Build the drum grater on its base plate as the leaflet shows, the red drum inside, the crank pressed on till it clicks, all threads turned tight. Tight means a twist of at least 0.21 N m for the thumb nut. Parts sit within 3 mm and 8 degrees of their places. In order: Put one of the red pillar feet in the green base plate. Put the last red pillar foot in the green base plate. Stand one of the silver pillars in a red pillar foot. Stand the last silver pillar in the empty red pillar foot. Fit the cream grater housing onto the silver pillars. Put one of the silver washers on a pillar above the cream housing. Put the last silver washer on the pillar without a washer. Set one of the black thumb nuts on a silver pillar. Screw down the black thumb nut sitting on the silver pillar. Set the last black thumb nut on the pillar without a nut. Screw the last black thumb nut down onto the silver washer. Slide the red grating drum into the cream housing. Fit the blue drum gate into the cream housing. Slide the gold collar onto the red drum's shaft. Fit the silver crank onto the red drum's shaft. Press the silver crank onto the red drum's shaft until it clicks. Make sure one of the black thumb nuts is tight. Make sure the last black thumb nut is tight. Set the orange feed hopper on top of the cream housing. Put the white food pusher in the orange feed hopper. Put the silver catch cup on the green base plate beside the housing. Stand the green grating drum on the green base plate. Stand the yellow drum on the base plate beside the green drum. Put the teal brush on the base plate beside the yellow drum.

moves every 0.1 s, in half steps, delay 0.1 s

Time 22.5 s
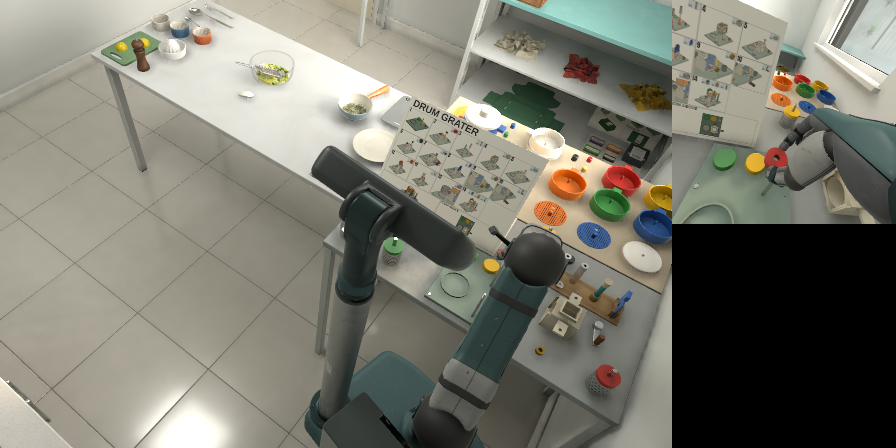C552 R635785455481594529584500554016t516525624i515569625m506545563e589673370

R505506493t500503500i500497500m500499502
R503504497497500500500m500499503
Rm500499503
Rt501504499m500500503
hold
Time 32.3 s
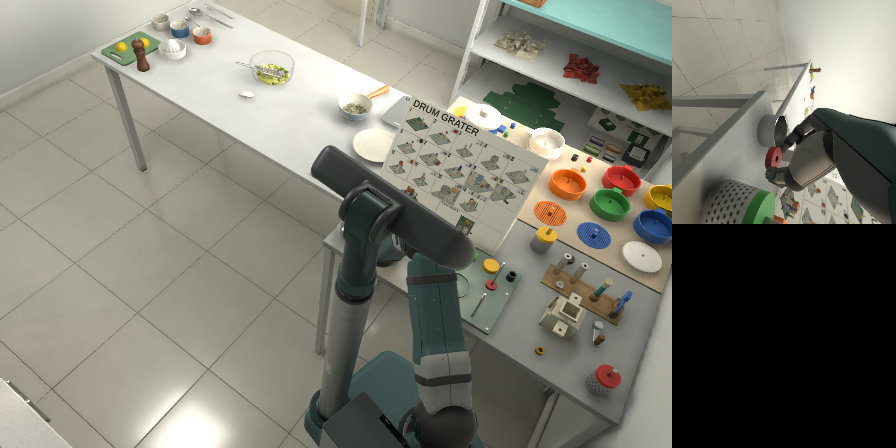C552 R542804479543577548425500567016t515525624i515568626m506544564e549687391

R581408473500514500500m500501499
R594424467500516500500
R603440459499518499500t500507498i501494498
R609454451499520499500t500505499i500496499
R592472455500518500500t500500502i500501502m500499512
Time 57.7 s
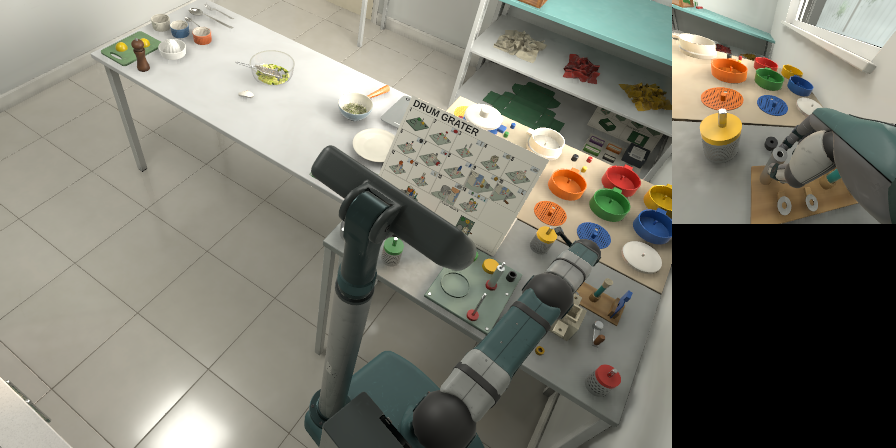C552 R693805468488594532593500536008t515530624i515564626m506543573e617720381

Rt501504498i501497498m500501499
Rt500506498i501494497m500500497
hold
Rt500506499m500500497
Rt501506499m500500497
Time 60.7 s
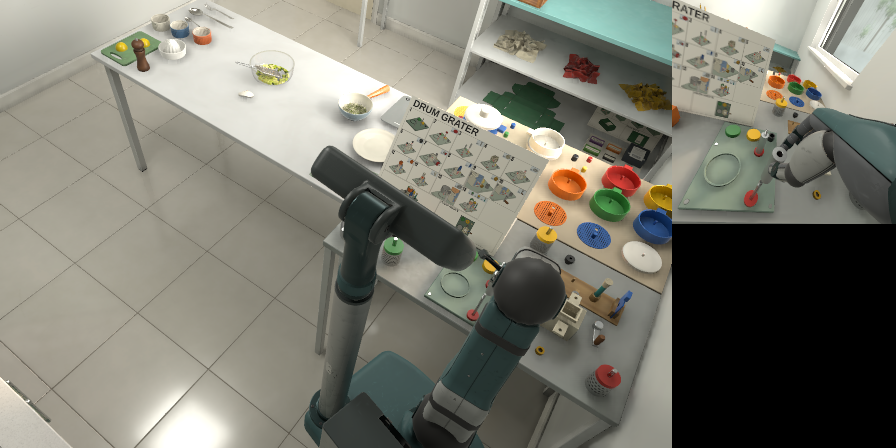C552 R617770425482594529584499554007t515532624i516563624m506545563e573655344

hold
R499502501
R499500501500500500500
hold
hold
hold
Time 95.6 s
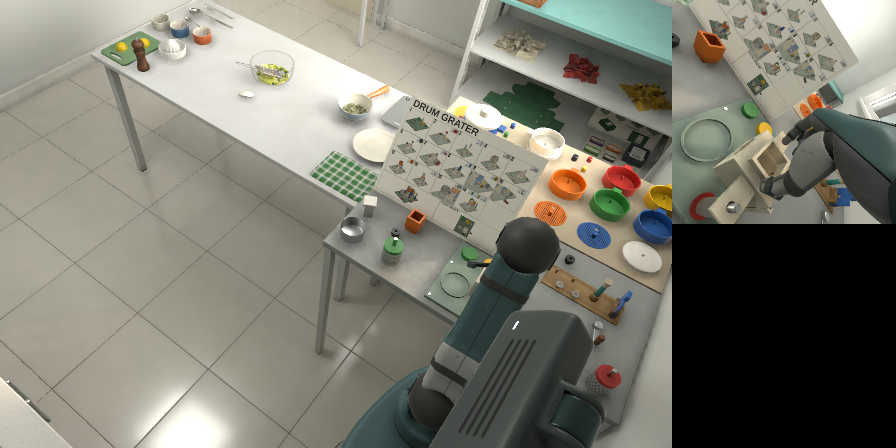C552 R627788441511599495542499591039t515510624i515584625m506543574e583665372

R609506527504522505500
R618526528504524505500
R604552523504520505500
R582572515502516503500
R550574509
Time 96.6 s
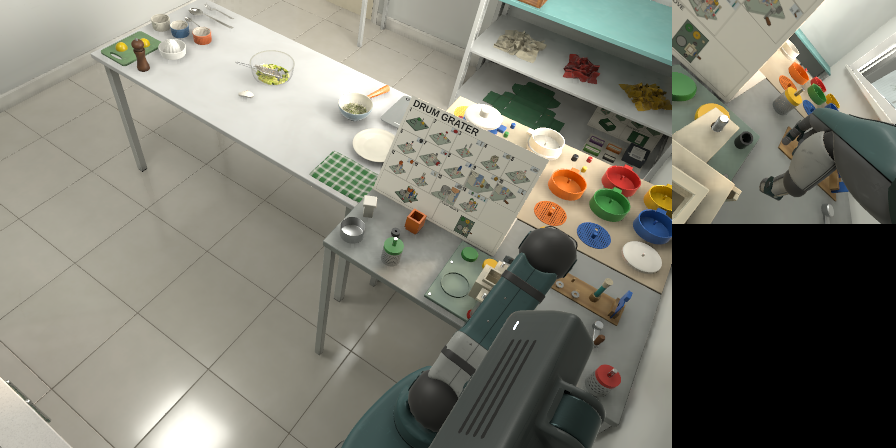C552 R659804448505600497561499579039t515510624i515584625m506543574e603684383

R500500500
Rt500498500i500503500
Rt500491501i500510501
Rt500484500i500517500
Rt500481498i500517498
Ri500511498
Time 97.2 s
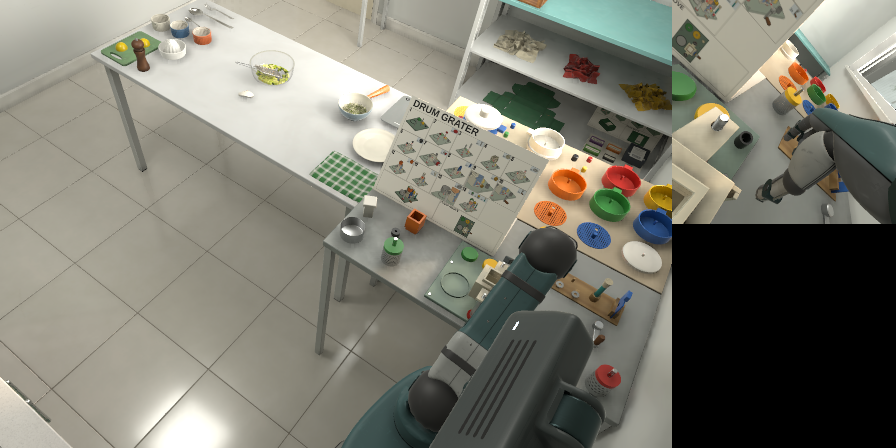C552 R659804448505600497561499579057t515498625i515598626m506543574e603684382

hold
hold
hold
Rt500499500
hold
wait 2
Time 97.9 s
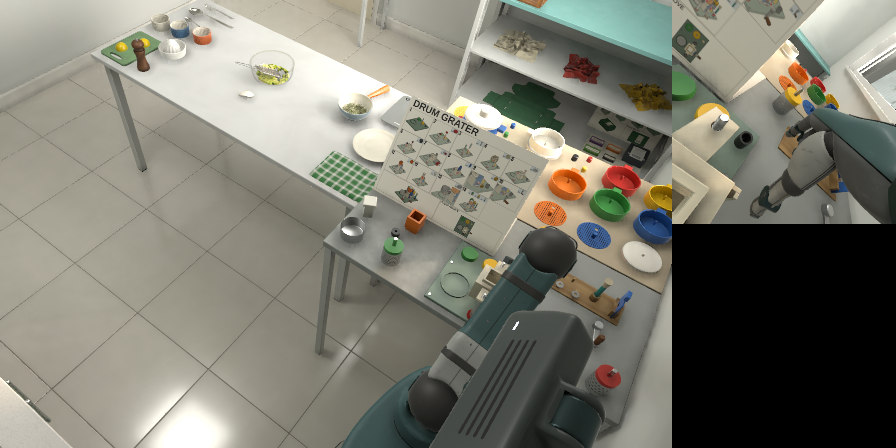C552 R659804448505600497561499579071t515487623i515603624m506543574e603684382

hold
R500488500t500505502i500493501
R502472499t500512502i500487501
R504456499
R508448501500502500500t500512501
R514452505t500508500i500493490
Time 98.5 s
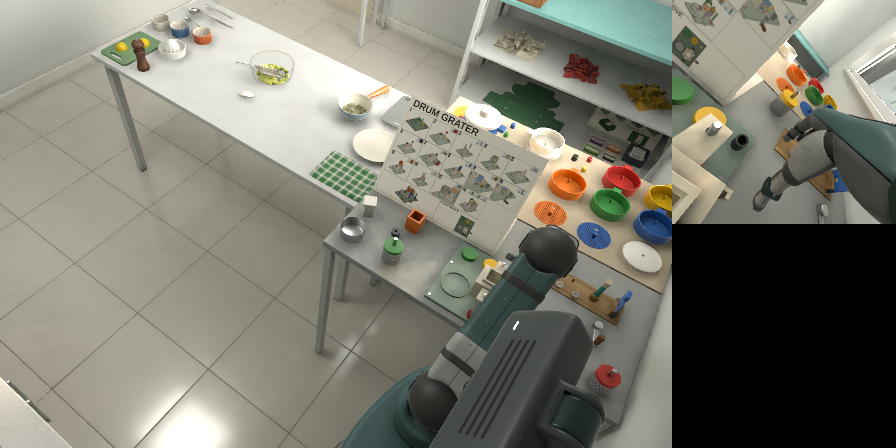C552 R659799448506600497561499579056t515496625i515591626m506543574e601681381

R521462504501504502500i500490484
R528482504501506502500t500501497i501490483
R535498506501506502500t500504493i501491489
R540520507500506503500t500509486i502490496
R549534508501508502500t500511483i500497499
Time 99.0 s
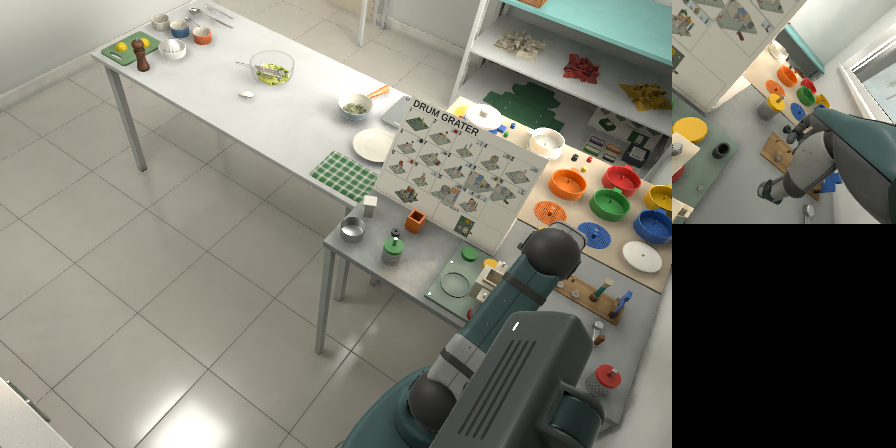C552 R665792449504600497564499577040t515505623i516577608m506543574e602680379

R553548507501510502500t501510487i501495500
R553556507501510502500t501510493
R553560507501508502500t500503500i500498500
R553560507503508500500t500503499i501494498m500500499
R553558507503508500500t501502500i500499500m500500501
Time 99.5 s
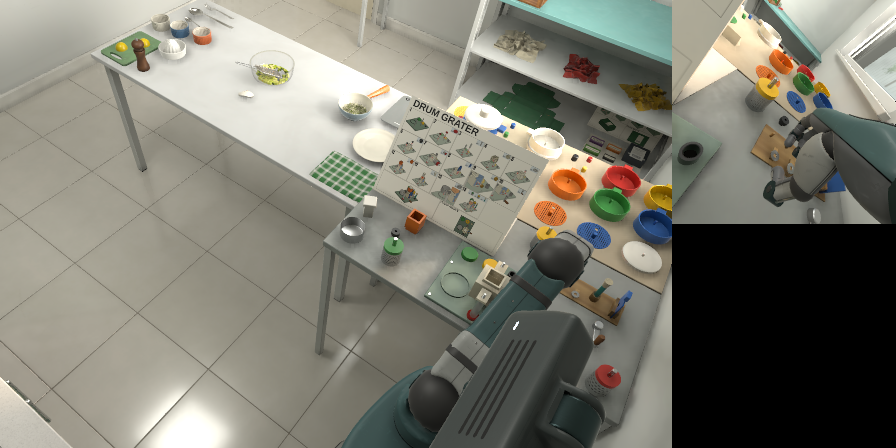C552 R678804451502600498570501572021t516521607i517570607m506543574e611694383

R550554506503508500500t501503499i500500501
R545546506503508500500i499501501m500500501
R538536506503506500500t500502500i500502501
R528524504i500501500
R520514503500504500500
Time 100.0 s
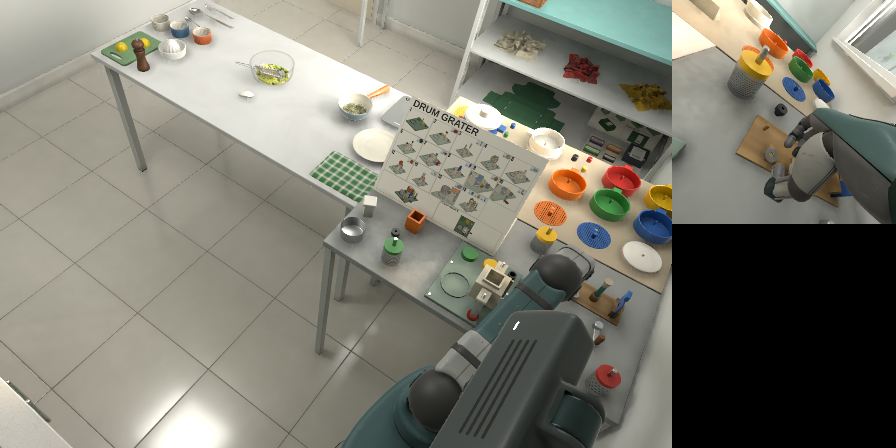C552 R690817453500600499575500567017t517524606i517569608m506543575e618710386

R514506502
R508504501
R504502499
R502502499
R502500499
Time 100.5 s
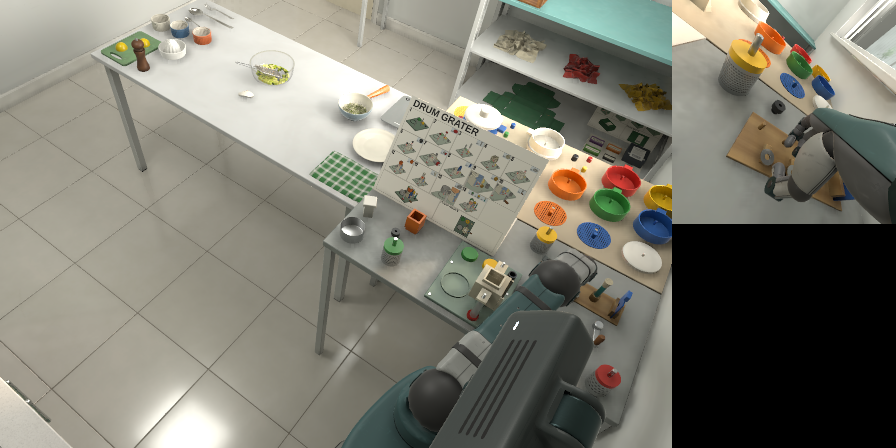C552 R694819454500600499576500566017t517525607i517569608m506543575e620715386

hold
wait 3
R493512508500500500500
R485524514500498500500
R487528510
R495520504t500502500i500499500
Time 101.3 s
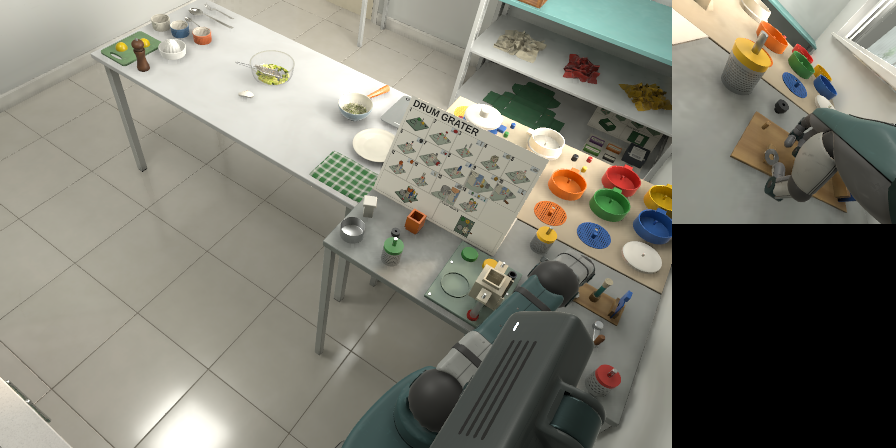C552 R692822455500600500575500566017t517525607i517569608m506543575e620717387

R498512501t500502499i500497499m500500499
R498508501t500503500i500497500
Rt500501499i500498499
Rt500501500i500499500
Ri500498500
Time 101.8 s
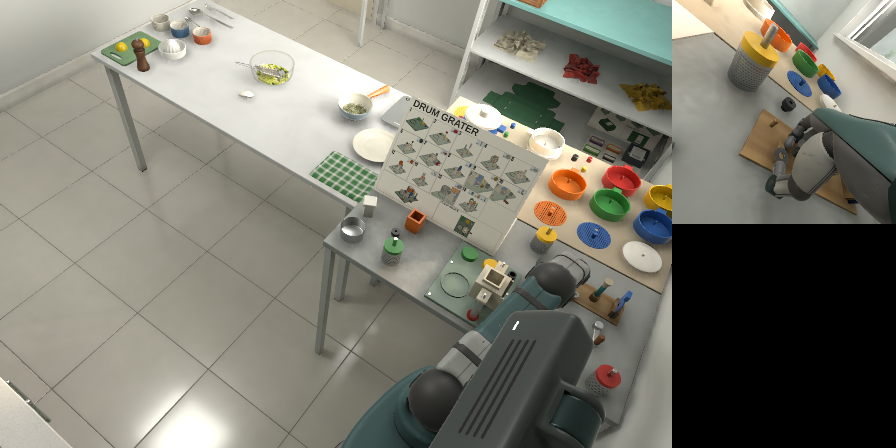C552 R692825456500600500575500566013t517527606i517567607m506543574e620719387

Rt500503499i500496499m500500497
Rt501505498i501494498
Rm500500497
Rt501504499i501496499m500500497
Rm500500497
Rt500504499m500500497
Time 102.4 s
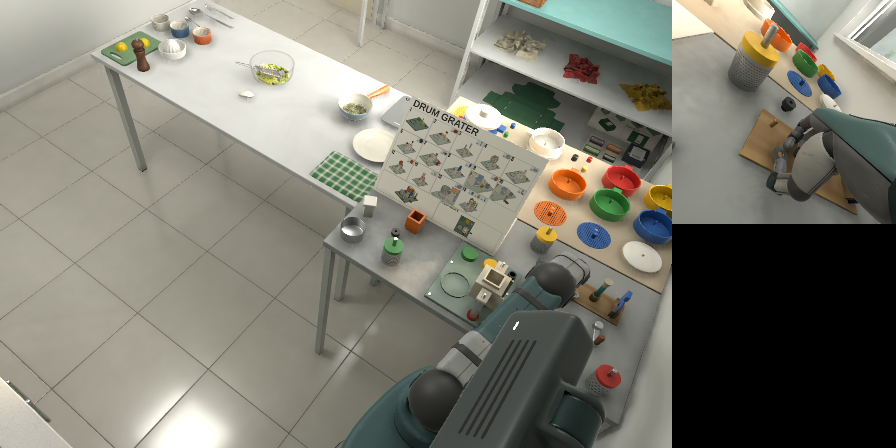C552 R692825456500600500575500566008t518530605i518563606m506543570e620719387

Rt500505499i500495499m500500497
Rm500500497
Ri501494498m500500497
R500502500500500500500
R500498500m500501498
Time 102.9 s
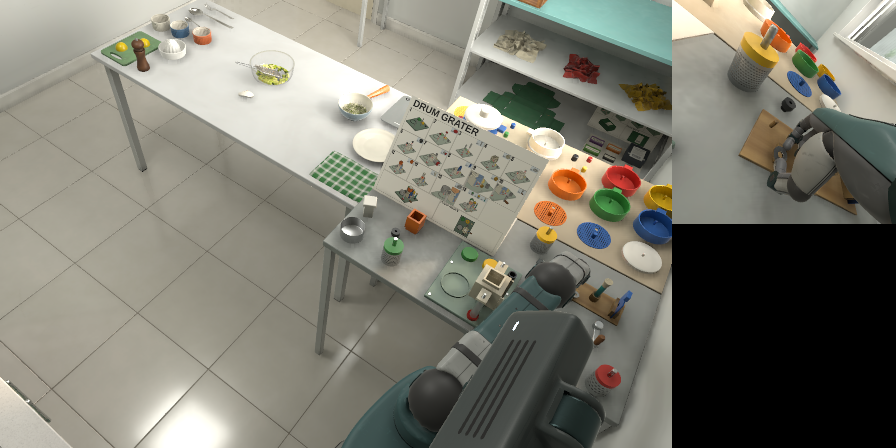C552 R692825456500600500575500566007t518530606i518563608m506544565e620719387

R500478500
R497450500
R479424499500498500500
R458410497500496500500
R429410497500492500500
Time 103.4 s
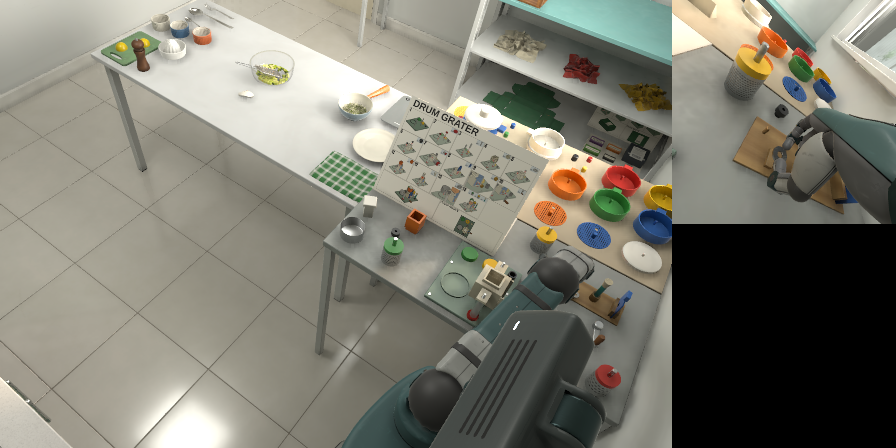C552 R690816456500600500575500567008t517530607i518563608m506544563e618711386

R405420495500490500500
R387434494498488501500
R380444494498486501500
R375456495498484501500
R374466494498484501500
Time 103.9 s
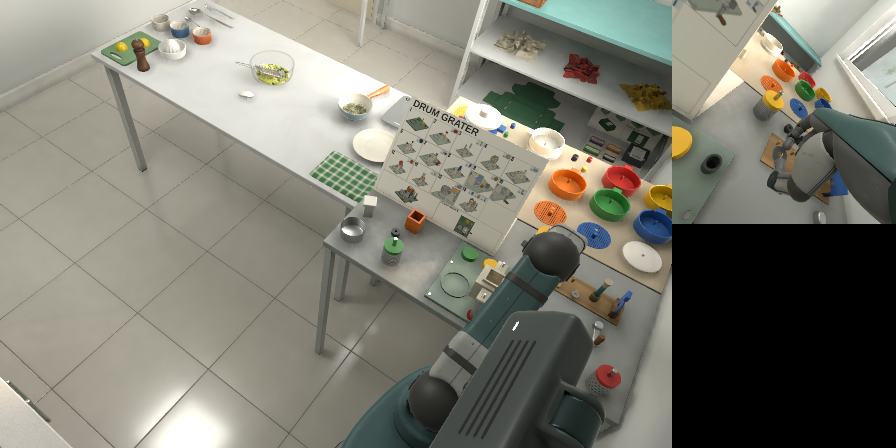C552 R666797454501600500568499573008t517530607i518563608m506544563e604685382

R380476494500484503500
R394486496500486503500
R422496500498490501500
R453504501498492501500
R477506503
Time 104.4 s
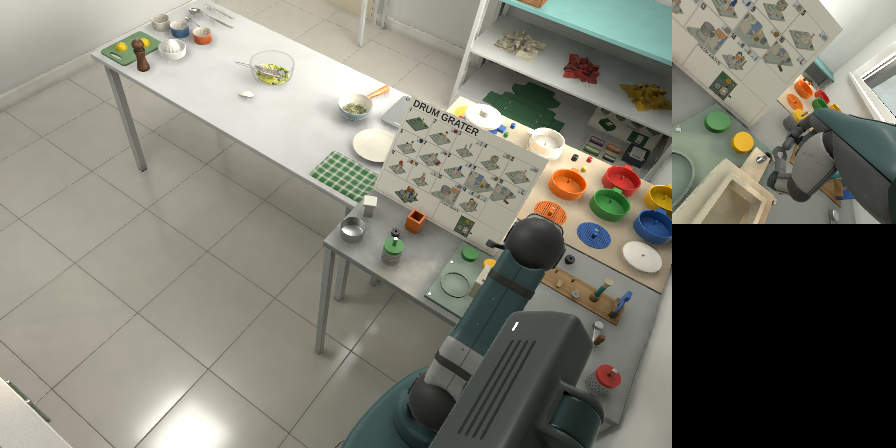C552 R639791452500600500558500581008t517530607i518563608m506544563e591673379

R488506501
hold
hold
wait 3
R503502500
R504506499503502500500
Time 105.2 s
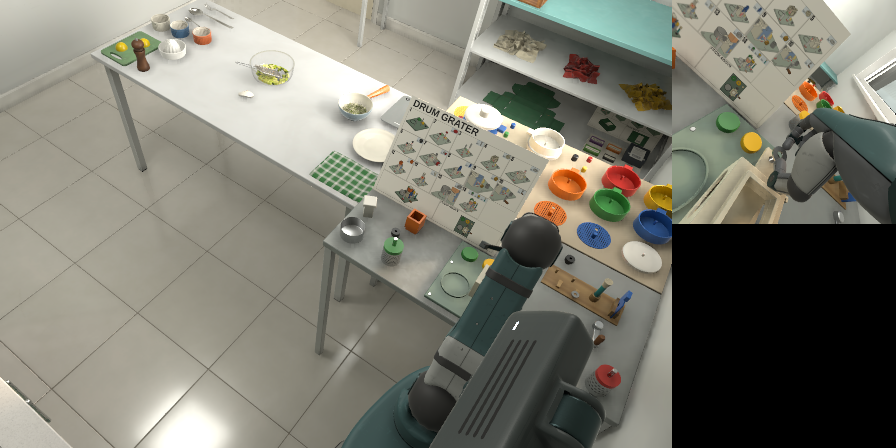C552 R636792453500600500557500582008t517530607i518563608m506544563e590673379

R503508500
R500508500500500500500
R500508500
R502508499
R502506499
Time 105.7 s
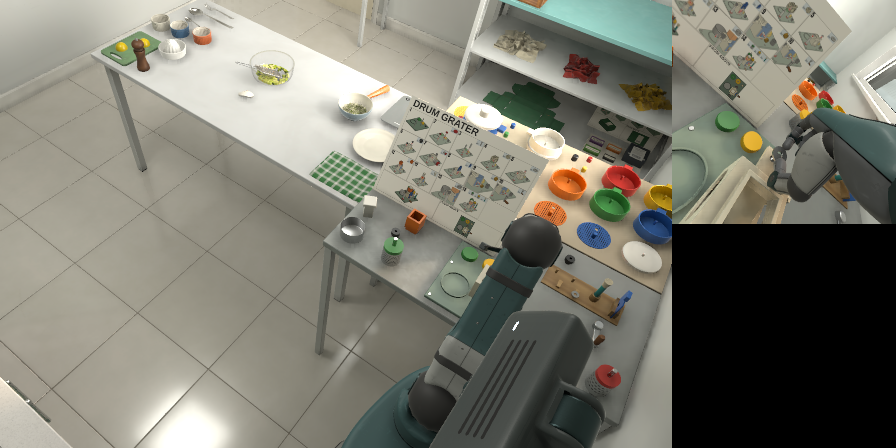C552 R636794453500600500557500582008t517530607i518563608m506544563e591674380

R500504500
hold
hold
R500502500495500504500
R500504500491500507500
R501506502487500510500
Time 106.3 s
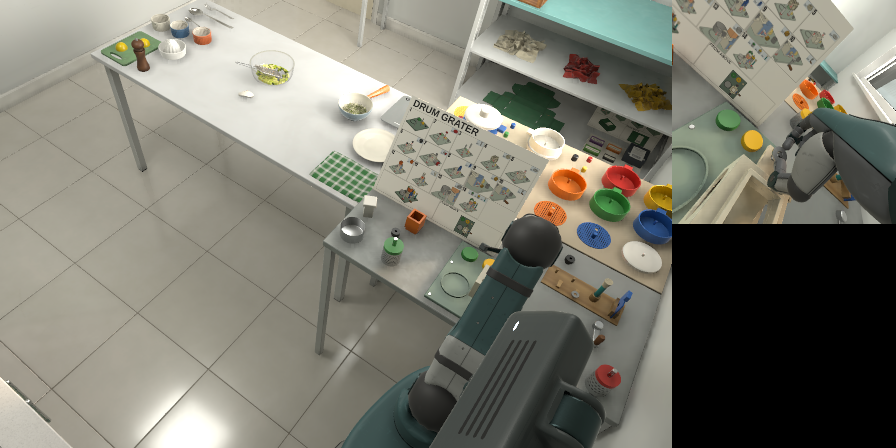C552 R636795452499600499557502582008t517530607i518563608m506544563e591674381

R501506502487500510500i500496498
R500504500492500506500t500501499i500499499
R500502500497500502500t500499500i500501500
R500500500t500496500i500503500
Rt500494501i500505500
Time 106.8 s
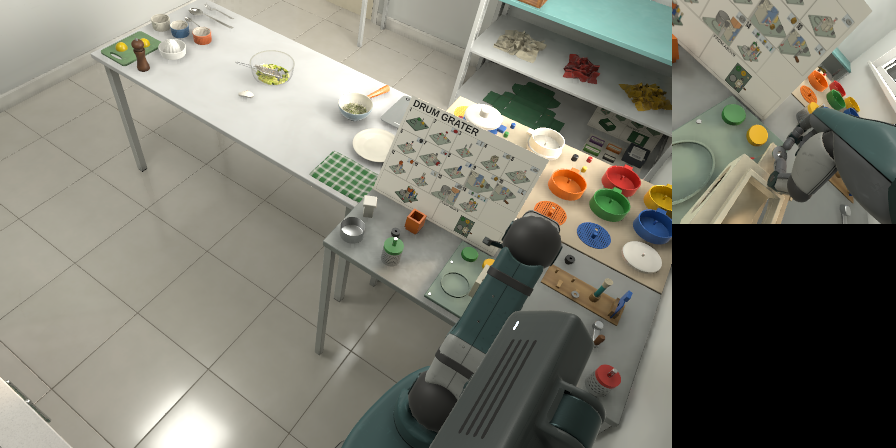C552 R636796452493599490557512581008t517530606i518563607m506544563e592676382

hold
Rt500497500
hold
Rt499499499
Rt499499500
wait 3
R503486500
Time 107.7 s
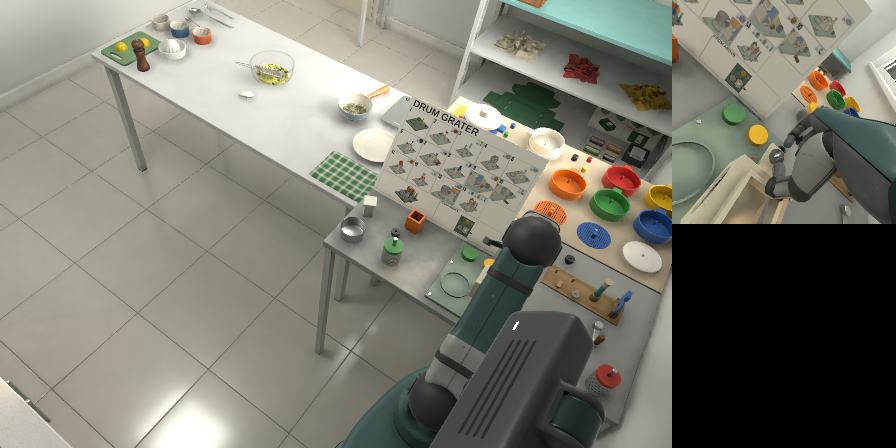C552 R636796452493599490557512581016t517525606i518568607m506544563e592676382

R508474501t500499500i500501500m500499503
R531482504502502499500i499501500m500500506
R558502506502506496500m500500506
R585522508504508495500m500500506
R603534506502508493500t501500500m500499505
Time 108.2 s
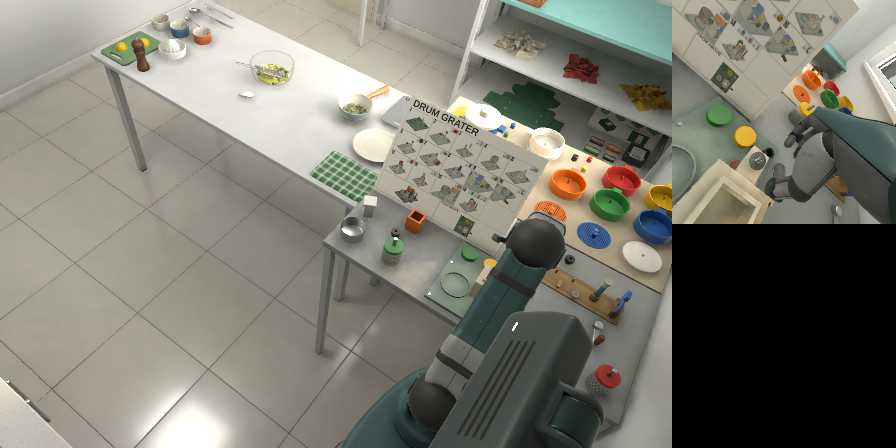C552 R645794453494599491559510580017t516524606i517569607m506544569e594677381

R611540500502508493500
R615542495501508492500m500500502
R614542490503508490500
R613542486503508490500m500500501
R612542482503510490500m500500501
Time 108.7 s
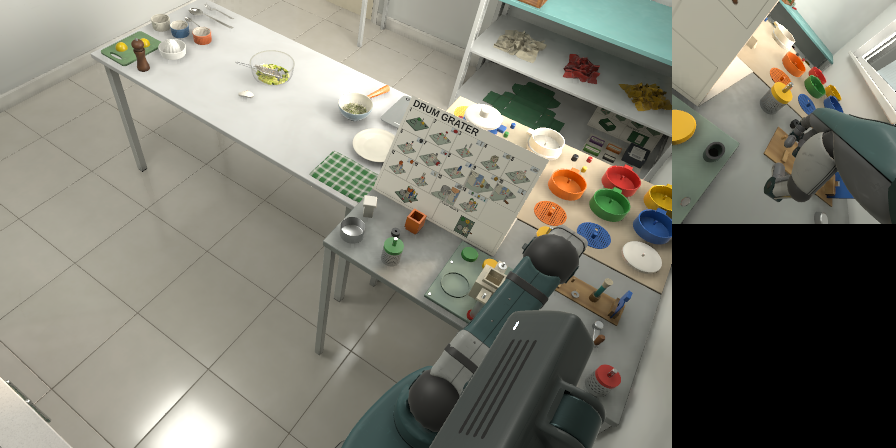C552 R673804453500600493566506575017t517524606i517569607m506543574e608692385

R611542480501508492500
R600536479501508492500
R584528478502506493500
R558518483501504494500
R534512489
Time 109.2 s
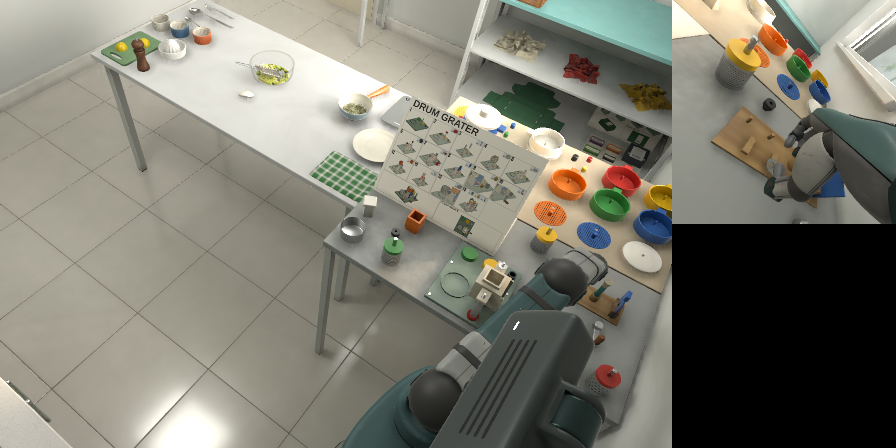C552 R698813448505600493571501571017t517524606i517569607m506543574e620709383

R518504494500502497500
R509502495
hold
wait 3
R500500500
hold
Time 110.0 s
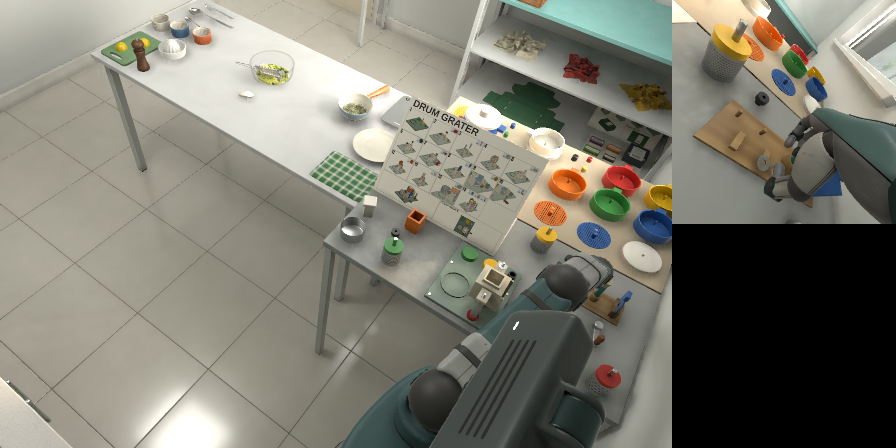C552 R702814447506600494571500570017t517524606i517569607m506543574e622713382

hold
R499512498
R500528497
R500546497
R499554498t500502500
R500540500i500498500m500500499
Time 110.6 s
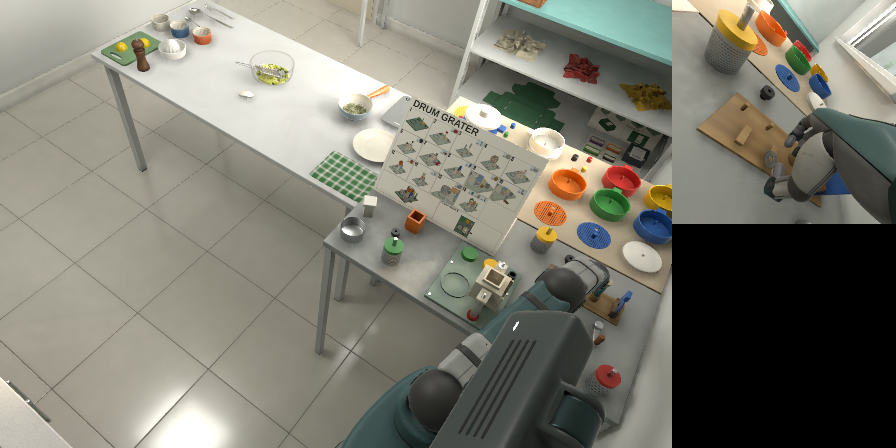C552 R702821447506600493571500570017t517524606i517569607m506543574e623717383

R500518500t500503500m499500500
R500504500m500500499
Rm500500501
Ri500498500m501500500
Rt500503499i501496499m500500497
Rt500505498i501494498
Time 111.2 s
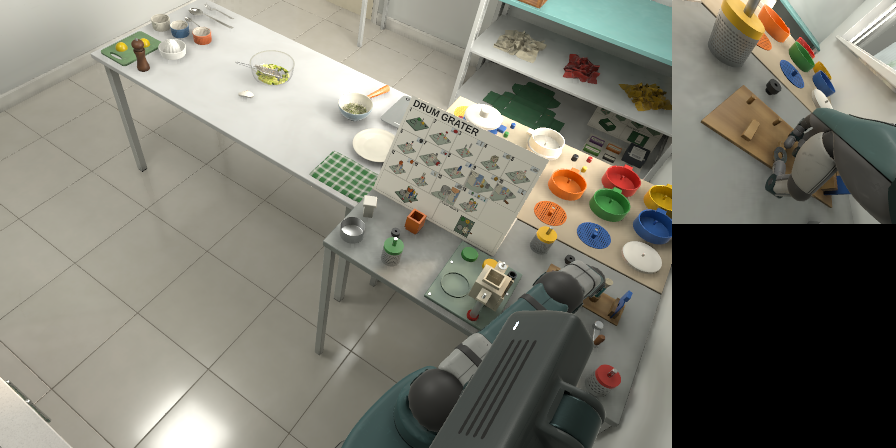C552 R702825447506600494571500570012t517527606i517567607m507543574e624721383

Ri501495498m500500497
Rt500504499i500496499m500500497
Rm500500497
Rt501504499i501496499m500500497
Rt501505499i501495499m500500497
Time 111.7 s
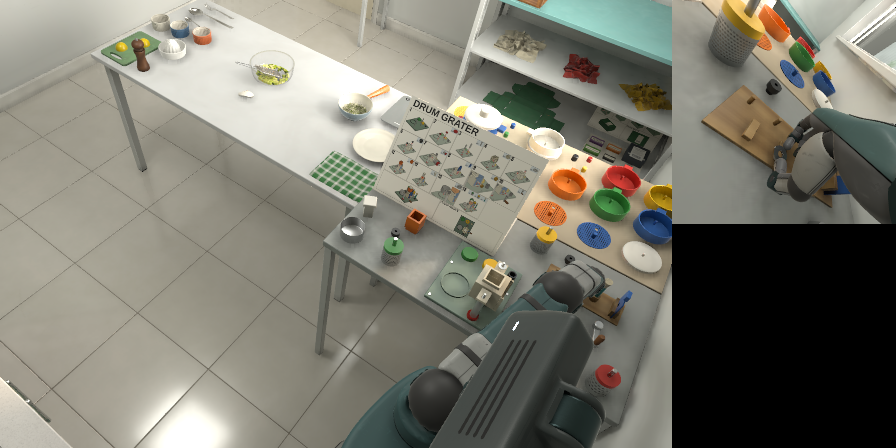C552 R702825447506600493571500570008t517530606i518563607m506543569e624721383

Rm500500497
Ri501494498m500500497
Rt500505498m500500497
R500498500m500501498
R500480500
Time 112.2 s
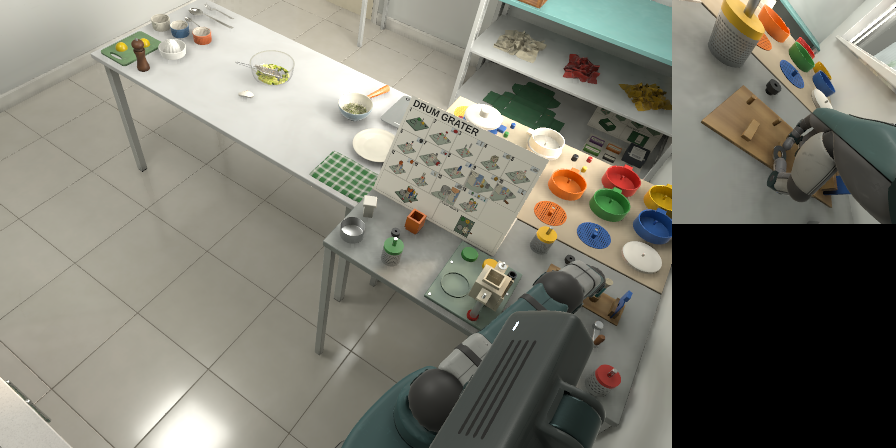C552 R702825447506600493571500570007t518531606i518563607m506543564e624721383

R497456500
R481432495
R459422489500498500500
R432422484500496500500
R413428479500494500500
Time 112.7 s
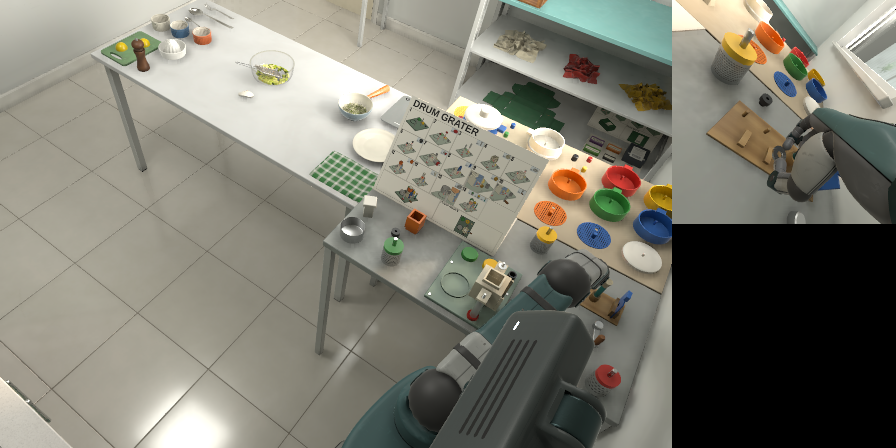C552 R696811445507600494571500571008t518531606i518563607m506544563e621708382

R399438474498492501500
R392446472498490501500
R388454473498490501500
R385460472498490501500
R384466474498490501500
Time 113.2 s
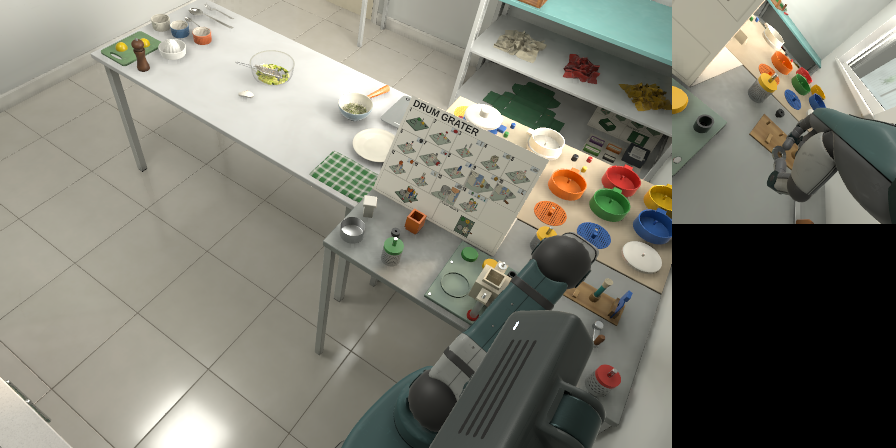C552 R670796438508600495565499576008t518531606i518563607m506544563e606682376

R382470472498488501500
R381474473498486501500
R381478473498486501500
R381486473498486501500
R381492473498484501500
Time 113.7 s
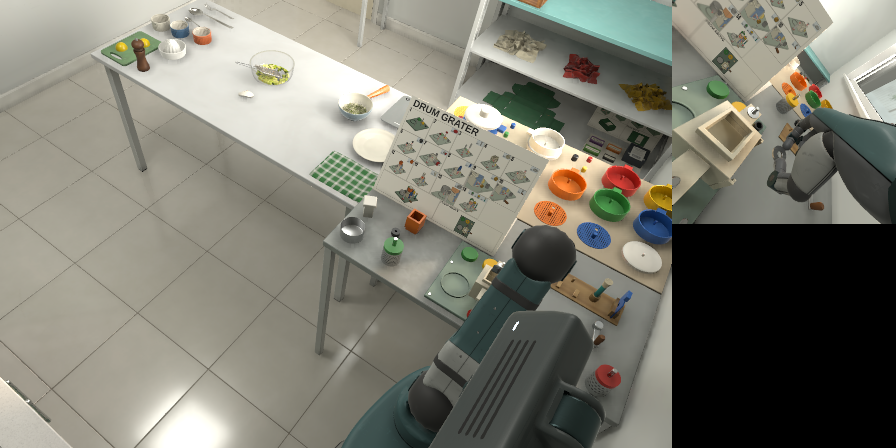C552 R640789431509600496556499583008t518531606i518563607m506544563e590666369

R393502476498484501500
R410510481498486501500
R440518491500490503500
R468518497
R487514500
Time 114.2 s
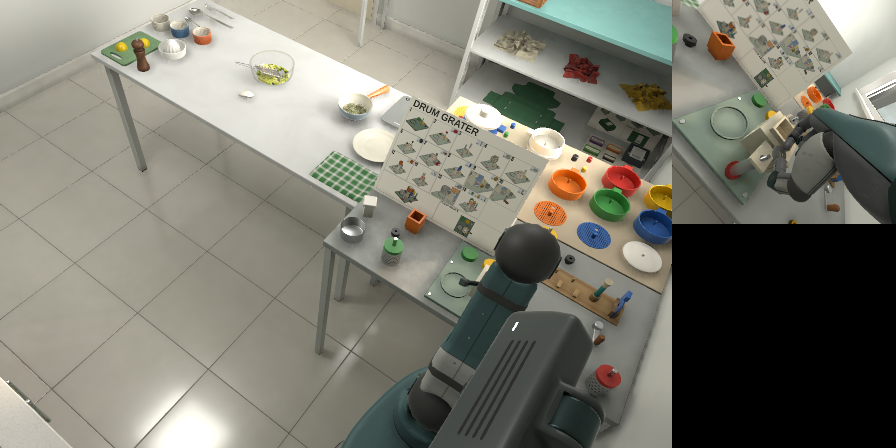C552 R618790426509600496546499589008t518531606i518563607m506544563e580660365

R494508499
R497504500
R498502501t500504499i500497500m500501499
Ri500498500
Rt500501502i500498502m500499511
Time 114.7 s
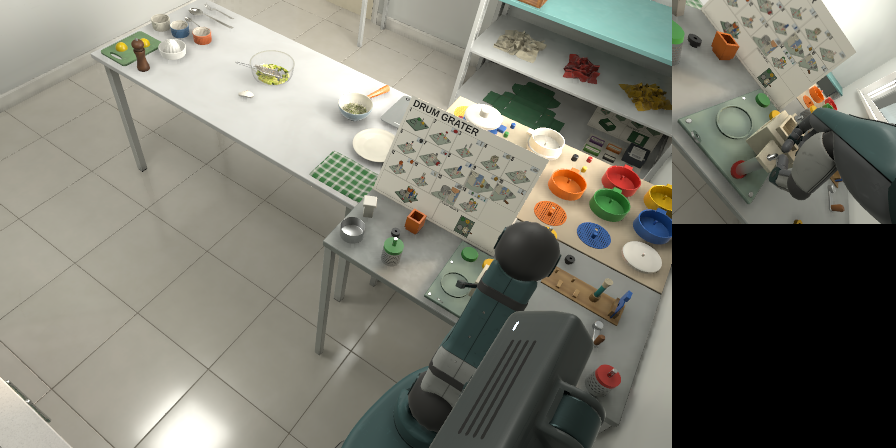C552 R617792425508600496546500589000t518536604i519557606m506545563e580661366

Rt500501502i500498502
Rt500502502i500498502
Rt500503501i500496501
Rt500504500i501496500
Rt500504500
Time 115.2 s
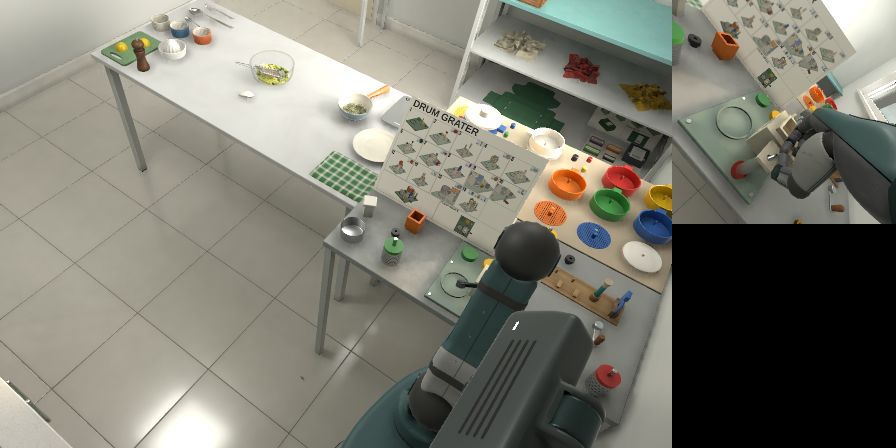C552 R617792426508600496546500589000t518539606i519553608m506543574e580661366

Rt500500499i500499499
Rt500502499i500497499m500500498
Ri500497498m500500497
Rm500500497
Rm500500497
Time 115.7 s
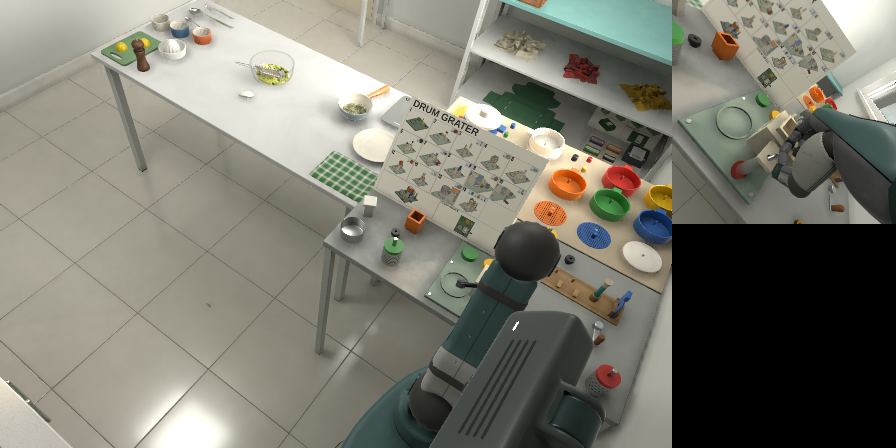C552 R617792426508600496546500589000t518540606i519552608m507544572e580661366

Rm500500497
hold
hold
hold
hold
